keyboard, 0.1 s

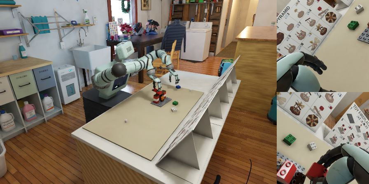R 123 525 1189, -1 100 0, 58 0 -81, 25, tips 13 19 104, 20 57 105, 5 57 105. L 291 558 1423, 0 100 0, -70 0 71, 48, tips 13 -9 104, 20 -69 105, 5 -70 105. Base. Camera 1459, -1 41 91, 100 2 0

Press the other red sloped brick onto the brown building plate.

R> d12 r2 w18 q4 x15
